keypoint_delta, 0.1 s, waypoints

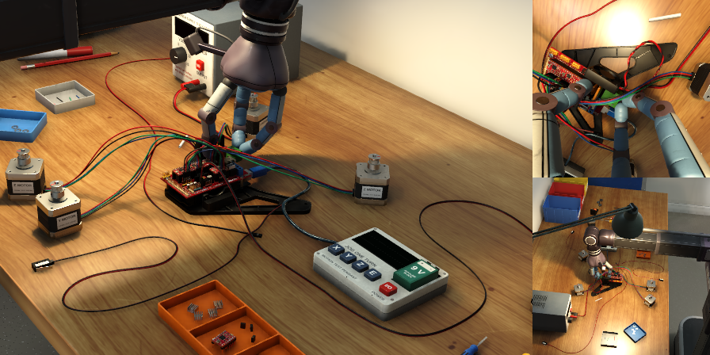R -13 544 1062, -16 99 -6, 76 16 63, 29, tips 0 -49 147, 8 5 147, -7 4 147. Camera 589, 2 49 87, 100 -4 0

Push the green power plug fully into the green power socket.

R500500502504500501496499495t500505499i498499499m500500500
